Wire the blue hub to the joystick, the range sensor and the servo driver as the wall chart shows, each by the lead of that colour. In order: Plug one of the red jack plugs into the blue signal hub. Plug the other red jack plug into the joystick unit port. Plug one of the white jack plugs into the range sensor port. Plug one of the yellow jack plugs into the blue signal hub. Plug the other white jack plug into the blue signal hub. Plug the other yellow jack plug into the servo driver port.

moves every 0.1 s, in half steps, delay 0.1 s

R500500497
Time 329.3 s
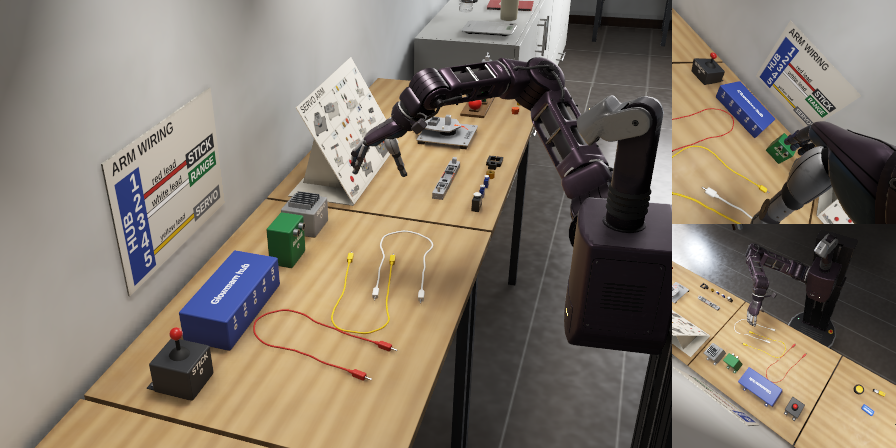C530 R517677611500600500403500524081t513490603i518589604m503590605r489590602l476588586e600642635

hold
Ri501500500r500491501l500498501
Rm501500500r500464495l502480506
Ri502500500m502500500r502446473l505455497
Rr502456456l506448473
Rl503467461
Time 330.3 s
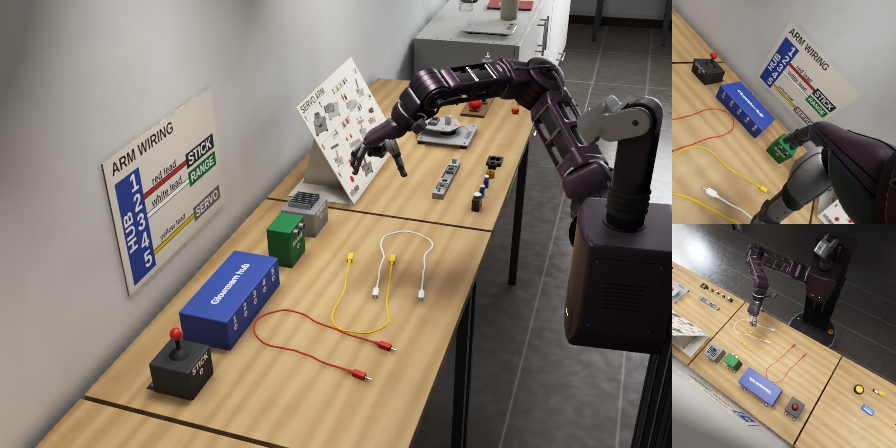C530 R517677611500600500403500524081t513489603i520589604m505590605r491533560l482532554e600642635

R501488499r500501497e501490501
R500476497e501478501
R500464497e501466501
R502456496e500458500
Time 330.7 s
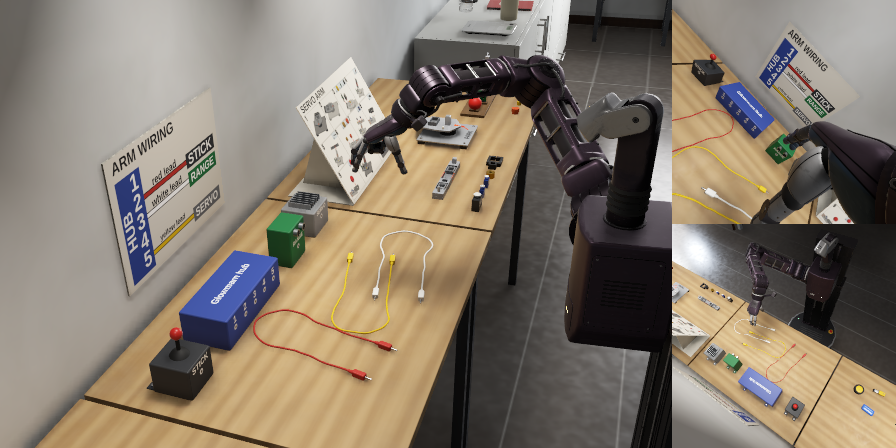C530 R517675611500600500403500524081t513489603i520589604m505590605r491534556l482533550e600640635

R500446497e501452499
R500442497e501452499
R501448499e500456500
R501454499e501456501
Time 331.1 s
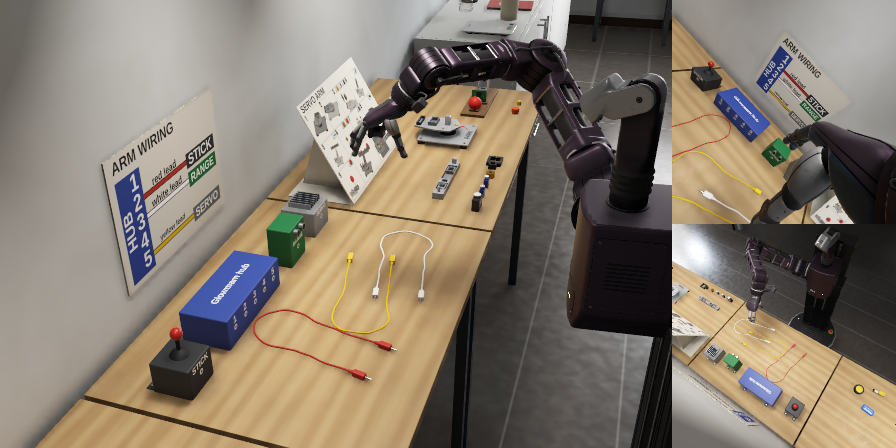C530 R517665611500600500403500524081t513489603i520589604m505590605r491534556l482533550e600631635

R501456499e501456501
R500452497e500454500
R500454497e501456501
R500454497e501456501
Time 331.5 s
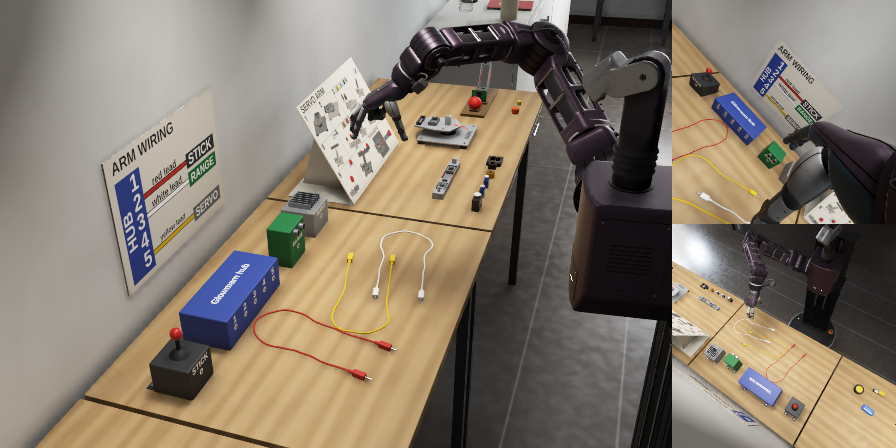C530 R517656611500600500403500524081t513489603i520589604m505590605r491534556l482533550e600622635

R500456497e501456501
R500454497e501456501
R500456497e501456501
R501454499e501456501
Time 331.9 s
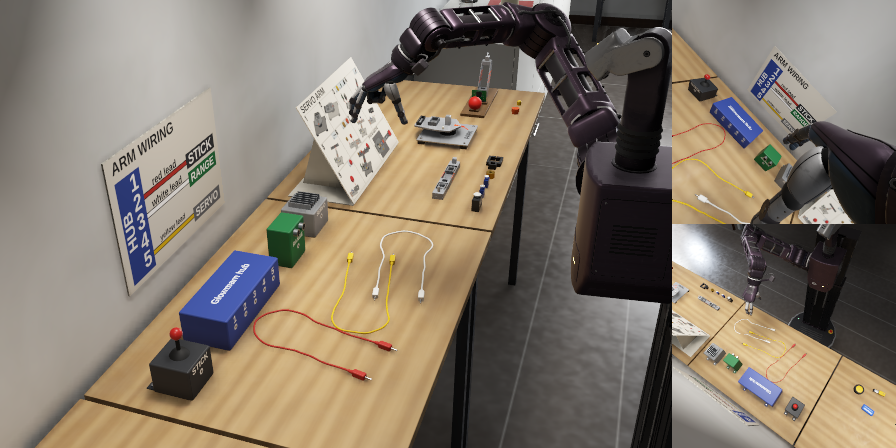C530 R517647611500600500403500524081t513489603i520589604m505590605r491534556l482533550e600613635

R501454499e501456501
R502452496e501456501
R502452496e501456501
R500456497e501456501
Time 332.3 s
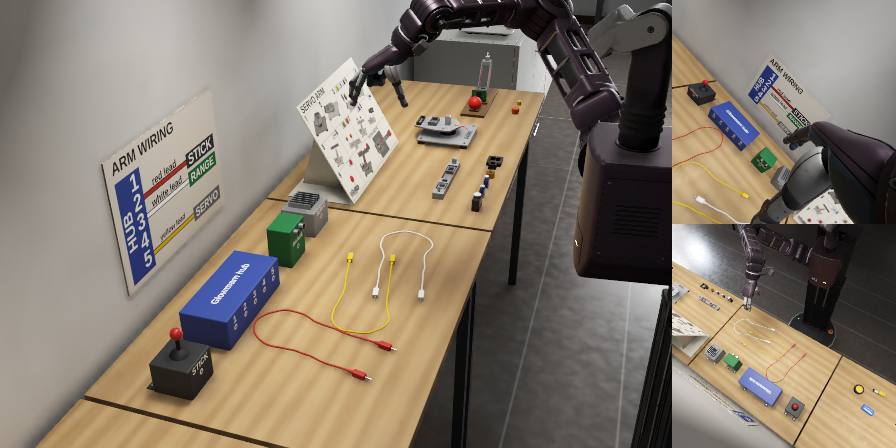C530 R517638611500600500403500524081t513489603i520589604m505590605r491534556l482533550e600605635

R500454497e501456501
R500454497e501456501
R500454497e501456501
R500460497e503458503
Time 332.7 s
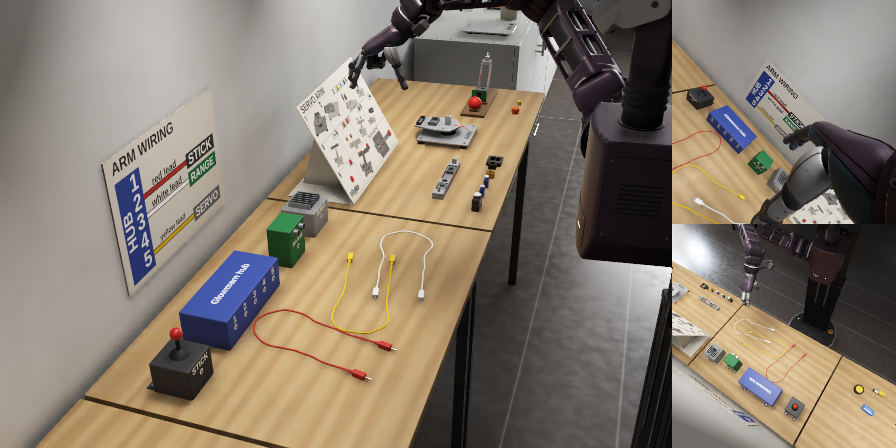C530 R517629611500600500403500524081t513489603i520589604m505590605r491534556l482533550e600596635

R500470497e501462504
R501484499e501478504
hold
R502498496
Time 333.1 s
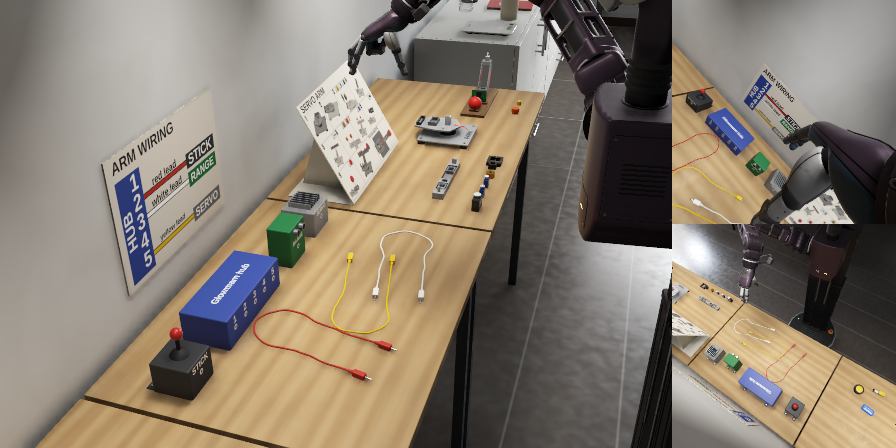C530 R517623611500600500403500524081t513489603i520589604m505590605r491534556l482533550e600588635

hold
hold
hold
hold
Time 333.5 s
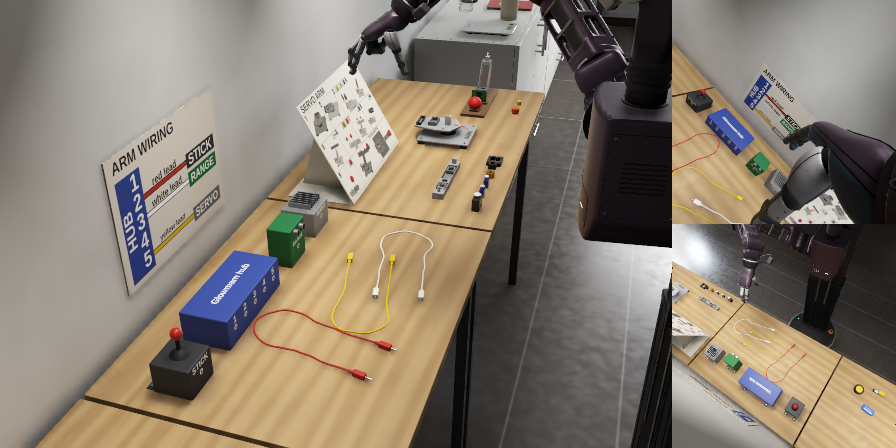C530 R517623611500600500403500524081t513489603i520589604m505590605r491534556l482533550e600588635

B501501505
B503502513
B505503524
B507504535
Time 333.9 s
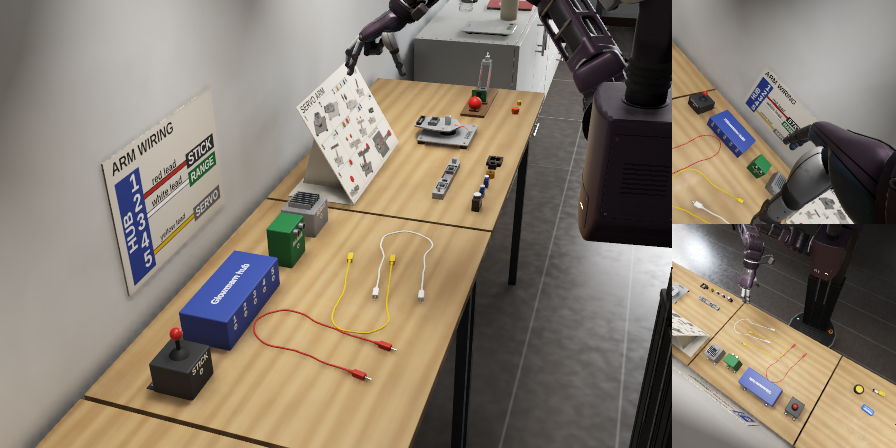C530 R516623609500600500403500523081t513489603i520589604m505590605r491534556l482533550e598588635

B510506546
B512508555
R497500497 B513509562
B514509570
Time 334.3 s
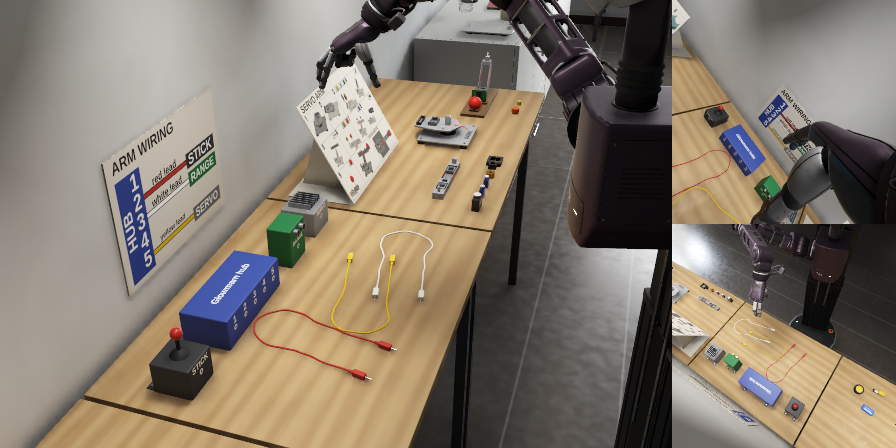C530 R500623591500600500400500508081t513489603i520589604m505590605r491534556l482533550e581588629

B516510576
B517511580
B517512584
B517512585
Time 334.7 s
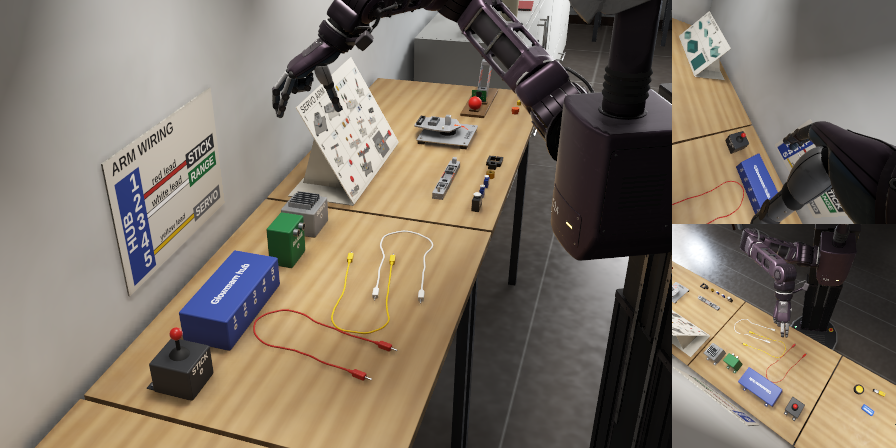C530 R483623559500600500401500487081t513489603i520589604m505590605r491534556l482533550e554588614

B517512585
B518512584
B517511581
B516511578
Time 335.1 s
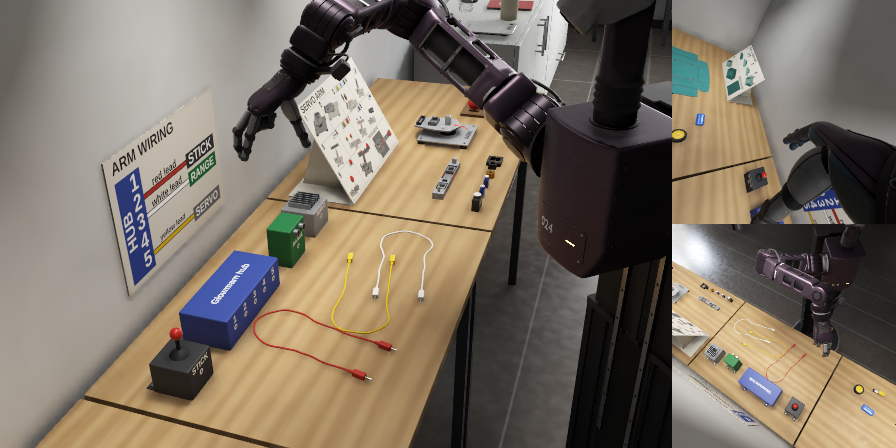C530 R473623525500600500406500466081t513489603i520589604m505590605r491534556l482533550e529588591

B515510572
B514509565
B512508557
B510507548
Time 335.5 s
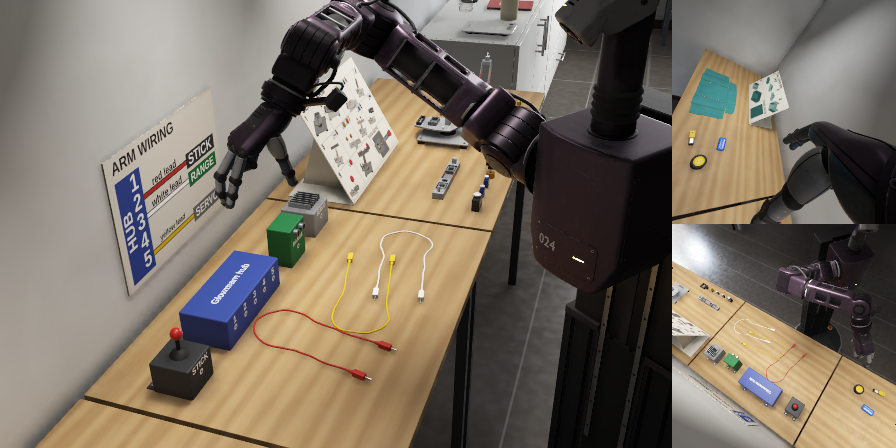C530 R471623486500600500416500446081t513489603i520589604m505590605r491534556l482533550e511588566

B508505538
B506503528
B503502517
hold
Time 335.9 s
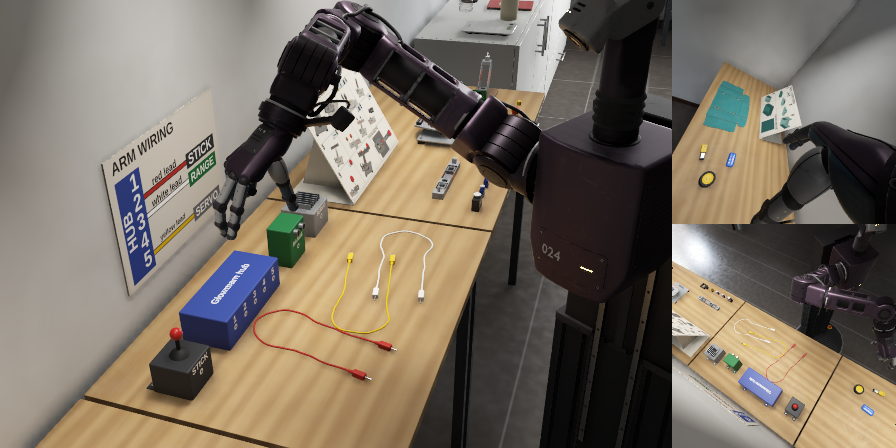C530 R473623469500600500422500437081t513489603i520589604m505590605r491534556l482533550e504588551

hold
hold
hold
hold
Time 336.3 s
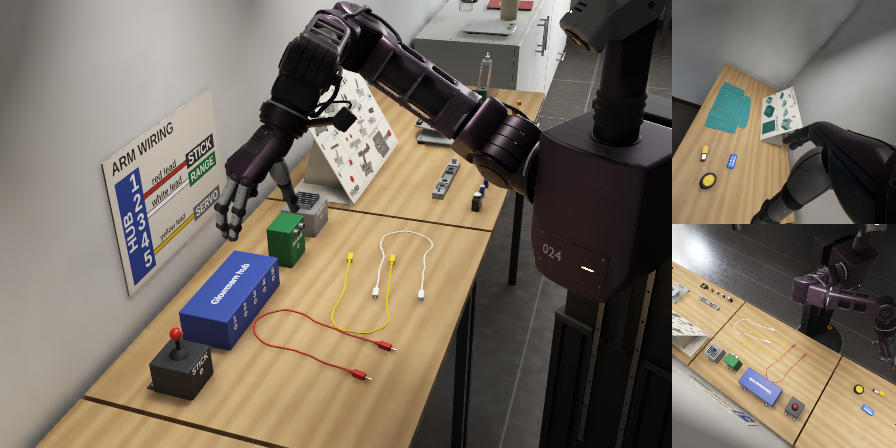C530 R473623469500600500422500437081t513489603i520589604m505590605r491534556l482533550e503588550

hold
R503500497
R507504496499500496500
R513510490496500490500
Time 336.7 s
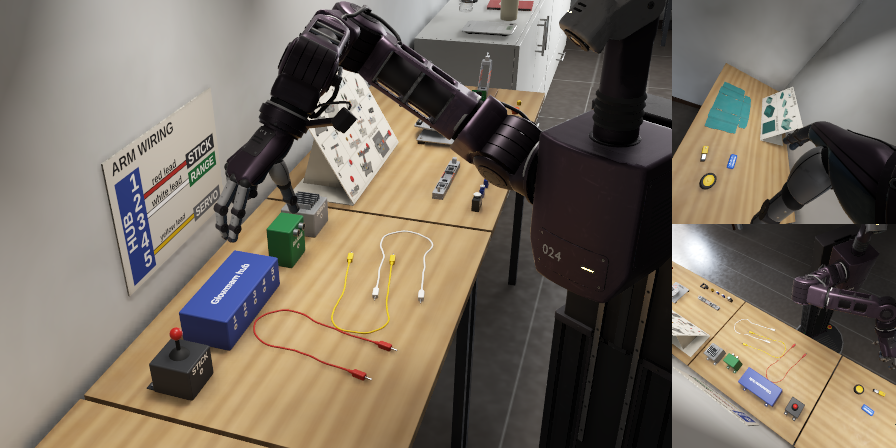C530 R473623469500600500422500437081t513489603i520589604m505590605r491534556l482533550e503588550

R522518482492500483500
R529526475489502477500
R535532470488502470500
R543536464485504461500
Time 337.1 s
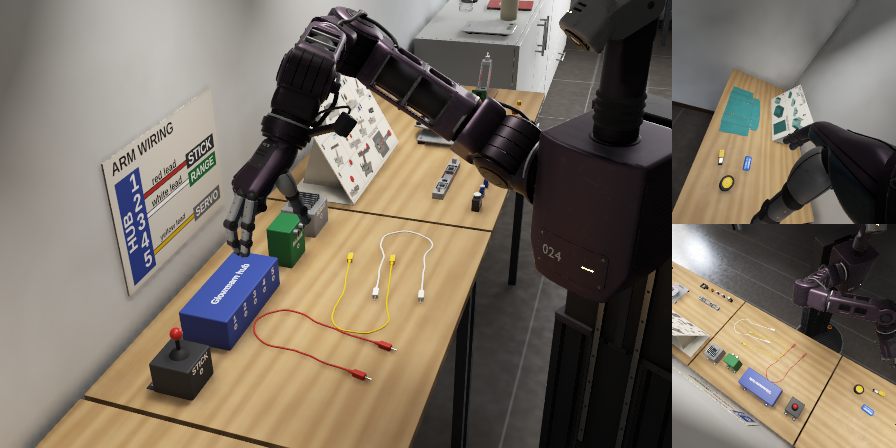C530 R477626466511599495422505437081t513489603i520589604m505590605r491534556l482533550e502590549

R552538462484506454500
R560538459481508446500e475542488
R565536458480510439500e472548488
R569534456480514430500e472554488
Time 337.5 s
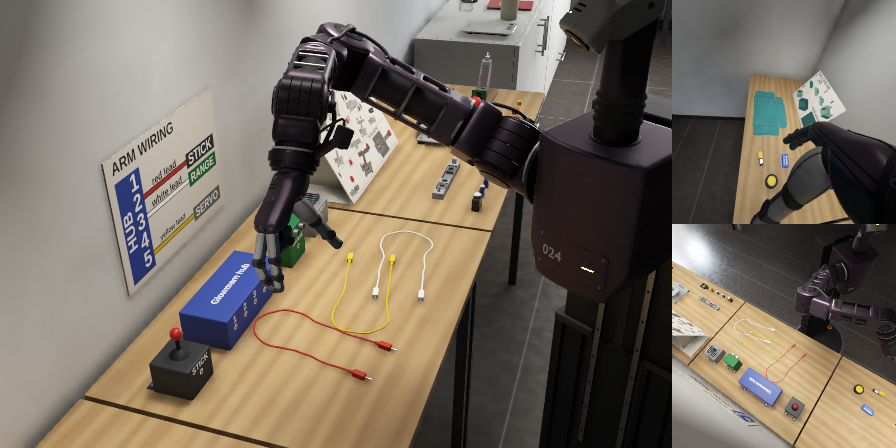C530 R489634457543589483425525439081t513489603i520589604m505590605r491534556l482533550e498595546

R569528456483518425500e473554487
R569520456485522418500e475560488
R565512458487526408500e476566492
R558504462490530402500e479572495
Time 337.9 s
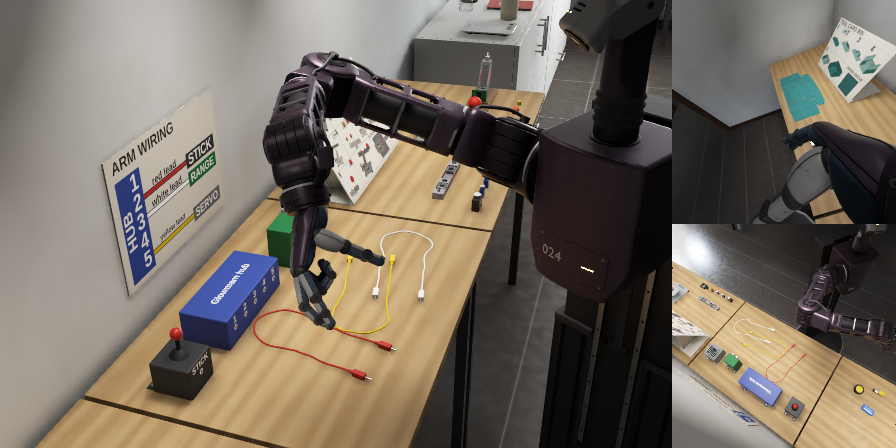C530 R503638448578554467438555444081t513489603i520589604m505590605r491534556l482533550e493606544

R546498464493534394500e482578498
R531494465498536388500e486582502
R514490468503538384500e490584504
R496490470506536381500
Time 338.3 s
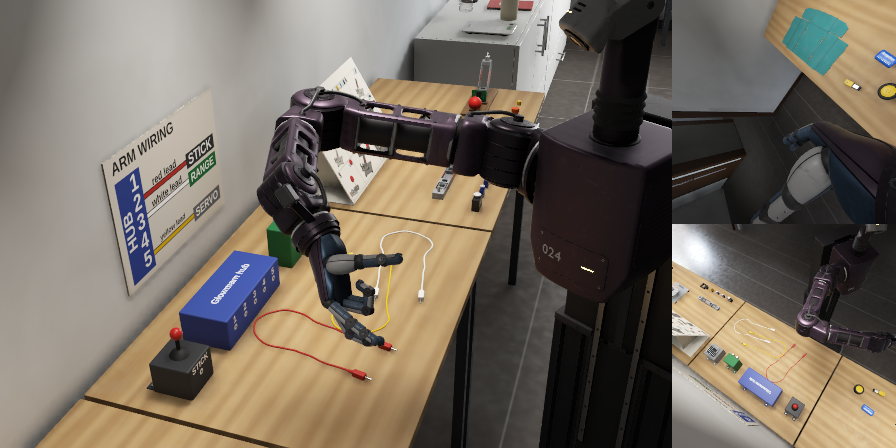C530 R511636441584492447478585452081t513489603i520589604m505590605r491534556l482533550e489620543

R482488473504536383500
R471488472498534388500e504588507
R464484474494532395500e508594503
R455484473490532405500
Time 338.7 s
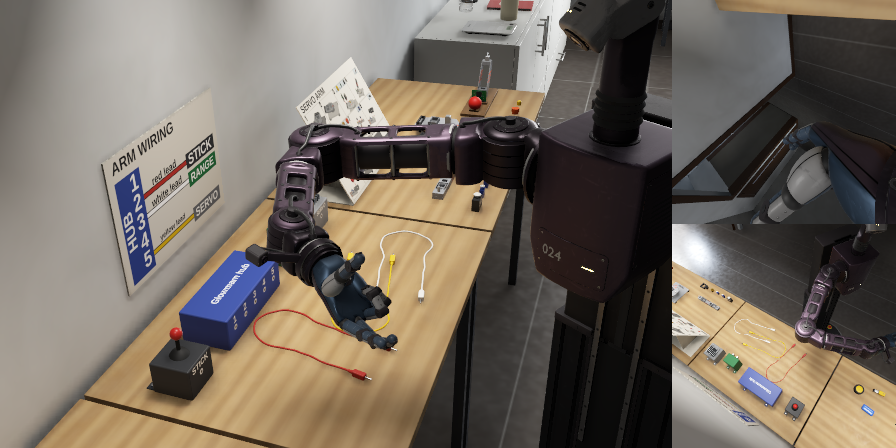C530 R505632435543442431534581452081t513489603i520589604m505590605r491534556l482533550e489635543

R447486479485532415500
R437496486484536419500
R425510500488538420500
R416532514493538421500
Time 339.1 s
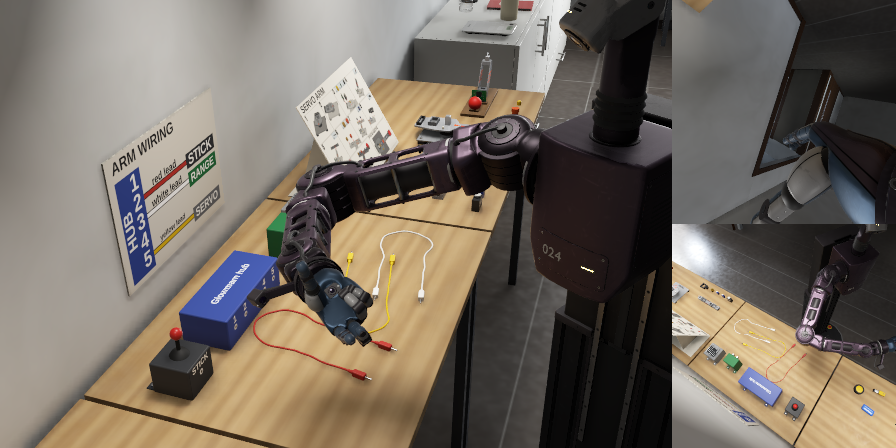C530 R492629431488427433560548436081t513489603i520589604m505590605r491534556l482533550e492653542

R414556529499536421500
R417582543505534418500
R422604558509532420500e573596527
R433620572512528422500e583590532
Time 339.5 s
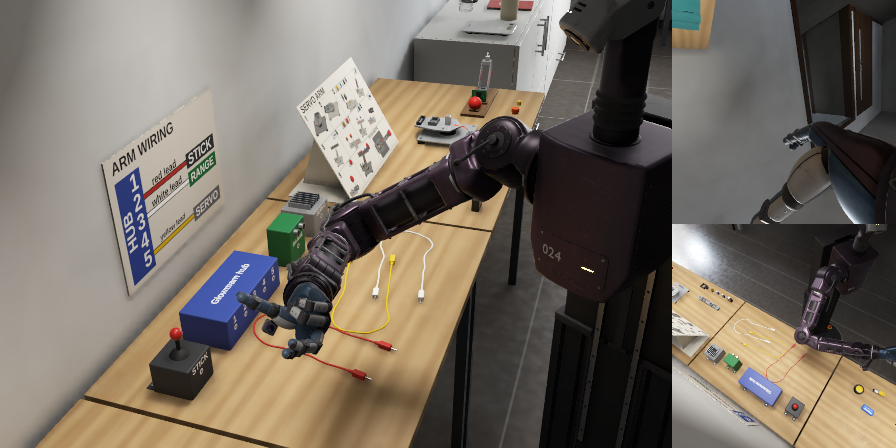C530 R474642437438448441561516422081t513489603i520589604m505590605r491534556l482533550e502673544

R448634585515522423500e591584538
R465642600516518424500e598572545
R482648611516516424500e603562551
R496650623513516424500e606548553
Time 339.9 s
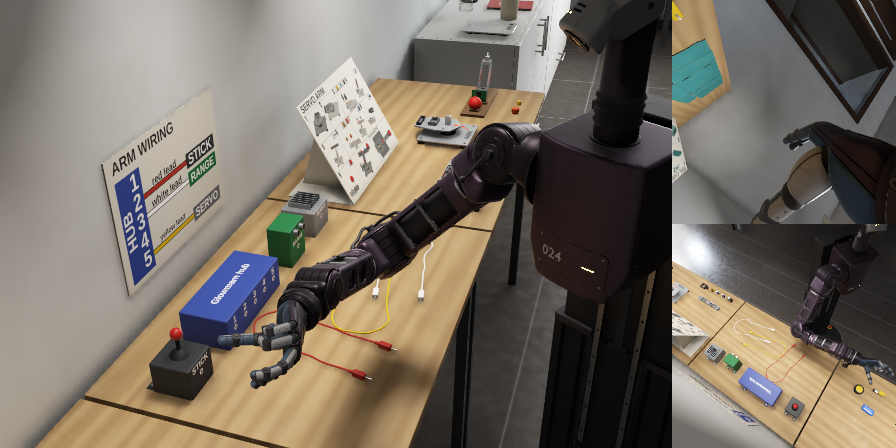C530 R463669455415493448552495415081t513489603i520589604m505590605r491534556l482533550e517688551

R511654633512516420500e606536556
R525654645509518414500e605522561
R539646651509522411500e599508560
R551636658508526410500e596496560
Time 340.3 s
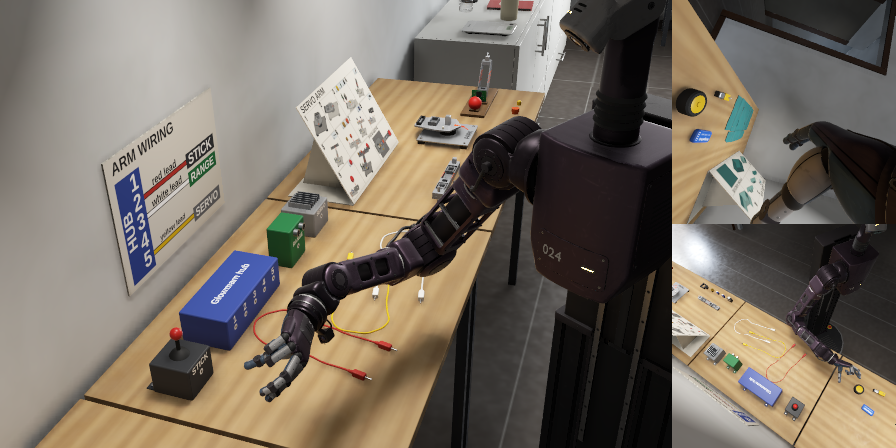C530 R466701481420544458535476409081t513489603i520589604m505590605r491534556l482533550e537695563

R563618659509530414500e588486557
R573602657509532417500e584478556
R577584653508534421500e575470553
R580564645506534428500e568466548
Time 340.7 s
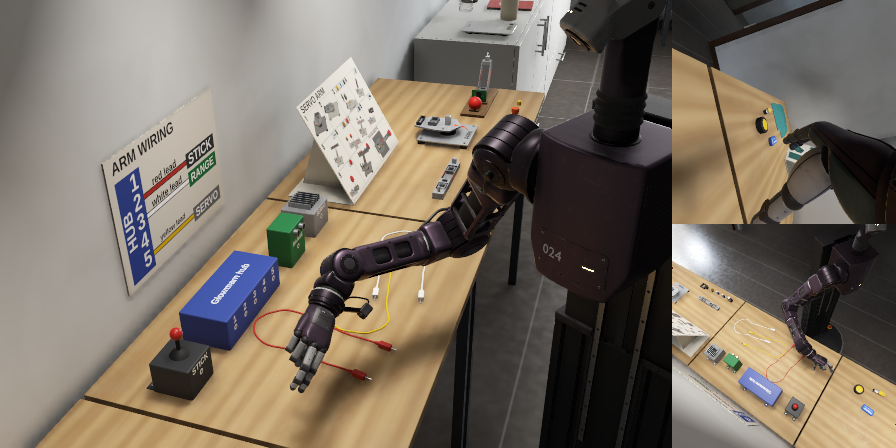C530 R479724513451583474501471404081t513489603i520589604m505590605r491534556l482533550e555693574

R580546636507532435500e563464545
R576530623507532441500e554462539
R572518613507530446500e547462535
R566508598507528455500e543462531
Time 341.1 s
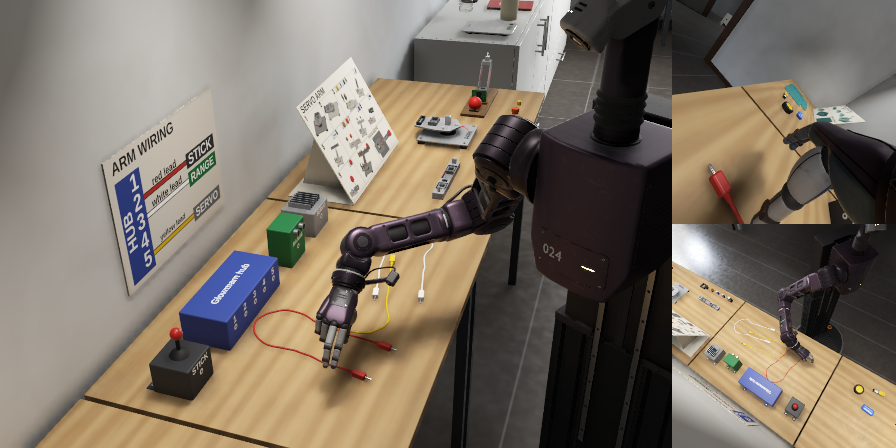C530 R495733539486598484469480407081t513489603i520589604m505590605r491534556l482533550e568686583

R559500585507524461500e536466526
R551496573505520468500
R542494559505518473500
R534492545505514479500
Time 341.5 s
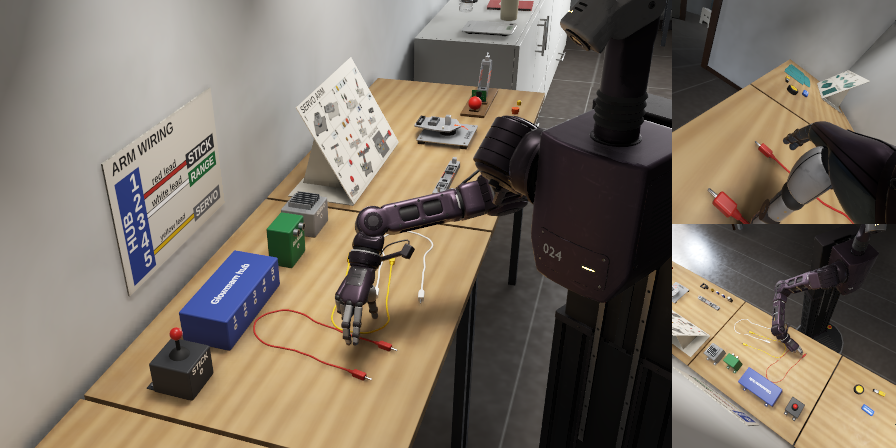C530 R507733556509599487452493413081t513489603i520589604m505590605r491534556l482533550e576679589

R525492532505510485500
R515494519502506490500
R507498507
hold
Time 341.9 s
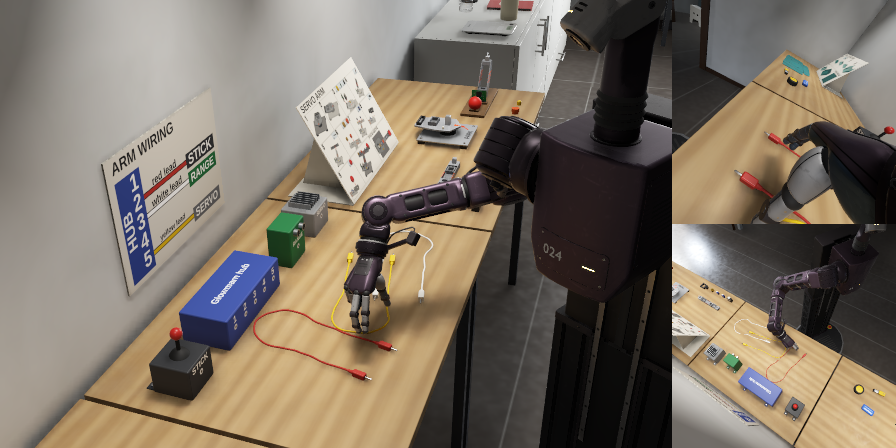C530 R512731562517598488446499416081t513489603i520589604m505590605r491534556l482533550e579675591

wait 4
R499498496
hold
hold
Rt500501500i500499500m500499500
Rt500512501i500485501m500488500
Rt500511501
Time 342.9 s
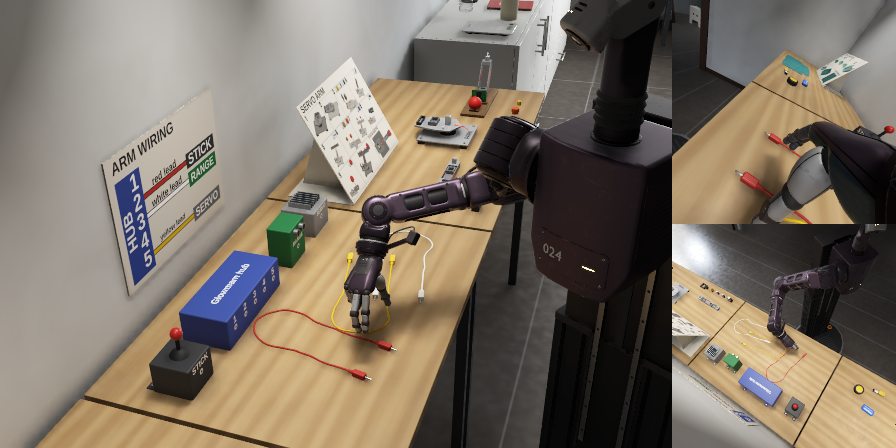C530 R512731562517598488446499416081t513490603i520589604m505589605r491534556l482533550e579675591

Rt500514501i500487500m500488500
Rt500512500i500489500m500488500
Rt500513500i500488500m500488500
Rt500513500i500488500m500488500
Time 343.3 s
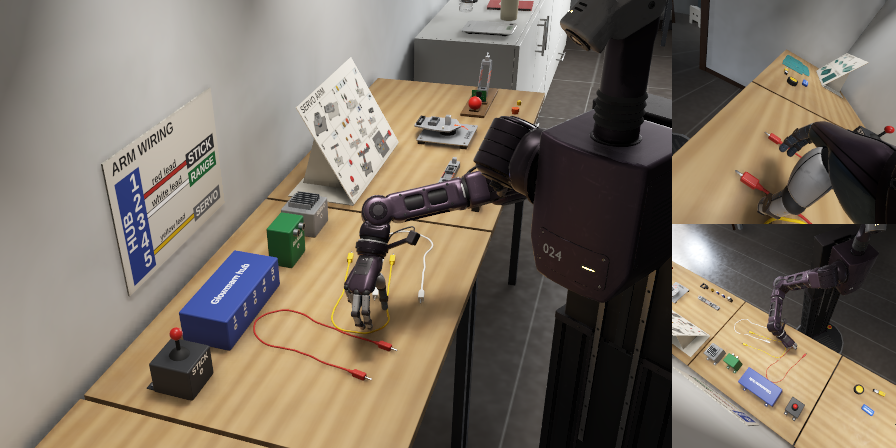C530 R512731562517598488446499416055t513505605i520571605m505574605r491534556l482533550e579675591

Rt500511500i500495500m500488500
Rt500505500i500495500m500495500
Rt500503500m500495500
Rt500503499m500497499
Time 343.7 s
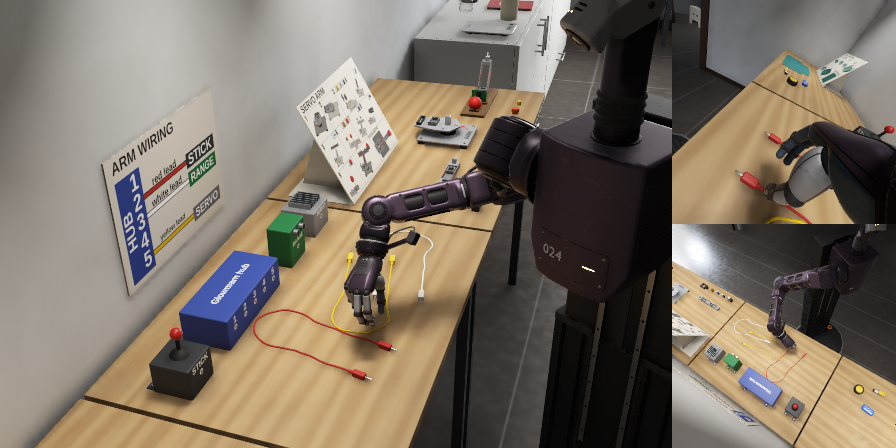C530 R512731562517598488446499416030t513518605i520561605m505560605r491534556l482533550e579675591

Rt501516496i499492498m500491497r500500498l501500498
Rt500506499i500496499m500497499r500500499l501500500
Rt501513496i499493498m500494498r500500498l500500498
Rt499492502i501504501m500504502r500500501l500500501
